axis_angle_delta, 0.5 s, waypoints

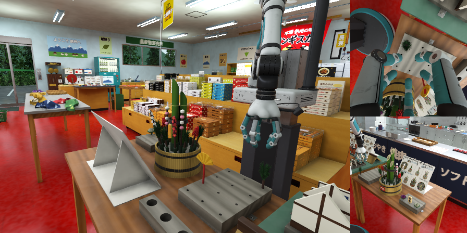R 462 246 965, -2 -1 -100, 86 -50 -1, 54, tips 0 -35 146, 33 -11 147, 20 29 147, -21 28 147, -34 -11 147. Base. Camera 1084 580 1190, -58 -78 -22, -80 59 2

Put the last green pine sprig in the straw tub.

position: -1.5 2.2 -3.6; rotation: 0.08 -0.27 0.96 3.3; gripper: 5.4; thumb: 0.0 0.0 0.0; index: 0.0 0.0 0.0; middle: 0.0 0.0 0.0; ring: 0.1 -0.1 0.0; little: 0.0 0.0 0.0
base: 0.0 0.0 0.0
